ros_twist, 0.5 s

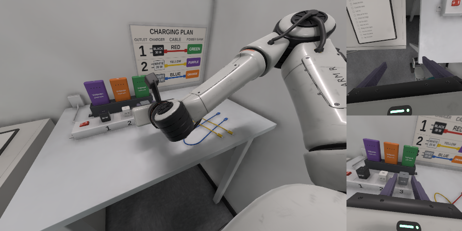R 539 -170 69, 94 -10 -33, -11 -99 0, 49. L 401 281 135, 0 0 -100, 0 -100 0, 128. Base. Head -32 34. Camera 145 -46 290, 70 -44 -56, -53 -85 0

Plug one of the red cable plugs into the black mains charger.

right_twist: {linear: {x: -0.084, y: -0.080, z: 0.087}, angular: {x: -0.06, y: 0.50, z: 0.76}}
right_gripper: {position: 0.041}
left_twist: {linear: {x: 0.000, y: 0.000, z: 0.000}, angular: {x: 0.00, y: 0.00, z: 0.00}}
left_gripper: {position: 0.128}
cmd_vel: {linear: {x: 0.000, y: 0.000}, angular: {z: 0.000}}
head: {pan: 0.00, tilt: 0.00}
